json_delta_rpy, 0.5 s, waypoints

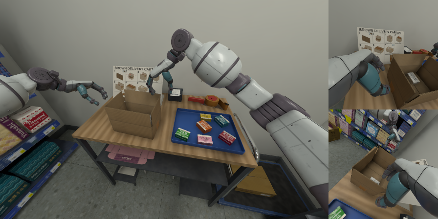R 759 -18 245, -2 -9 -100, 22 97 -10, 74, tips 21 11 153, 30 105 155, 6 105 155. L 804 347 181, -16 -62 -77, -97 25 0, 55, tips 22 -21 153, 29 -96 154, 5 -96 154. Base. Camera 225 -6 535, 79 -4 -61, -6 -100 0

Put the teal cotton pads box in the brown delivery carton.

{"right": {"position": {"x": -23.1, "y": -162.5, "z": -21.5}, "rotation": {"roll": 4.4, "pitch": -0.9, "yaw": 10.0}, "thumb": {"thumb_x": 0.1, "thumb_y": 0.1, "thumb_z": 0.0}, "index": {"index_x": 0.0, "index_y": -0.3, "index_z": 0.0}, "middle": {"middle_x": 0.0, "middle_y": -0.5, "middle_z": 0.0}}, "left": {"position": {"x": -0.1, "y": 1.1, "z": -0.3}, "thumb": {"thumb_x": 0.2, "thumb_y": 0.1, "thumb_z": 0.0}, "index": {"index_x": 0.0, "index_y": 0.5, "index_z": -0.3}, "middle": {"middle_x": 0.1, "middle_y": 0.0, "middle_z": -0.1}}, "base": {"forward": -0.1, "left": 0.2, "turn_left": 0.0}}
